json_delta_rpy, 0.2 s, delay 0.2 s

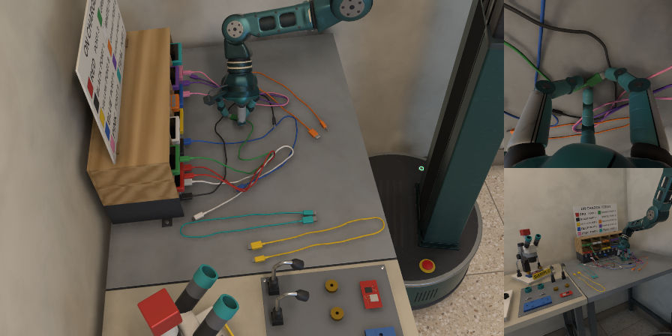R 481 102 17, 10 -6 -99, 24 -97 9, 32, tips 0 -18 152, 35 20 157, -13 8 153. Base. Camera 245 1081 1058, 13 -61 -78, -99 -14 -6

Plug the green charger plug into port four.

{"arm": {"position": {"x": 0.1, "y": 0.5, "z": 0.2}, "rotation": {"roll": 0.0, "pitch": -0.2, "yaw": 0.0}, "grip": 0.21}}
